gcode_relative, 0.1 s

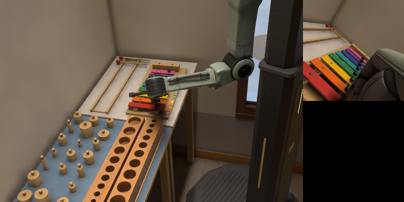R 376 153 825, 15 -21 -97, 55 -79 25, 0, tips 29 54 98, 23 58 149, 7 53 90, -13 48 80. Base. Camera -510 1148 1814, 54 -59 -60, -77 -63 -8

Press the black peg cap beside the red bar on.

G91 G1 X-0.5 Y0.1 Z-4.8
M100 (index) -0.2 -1.2 -0.2
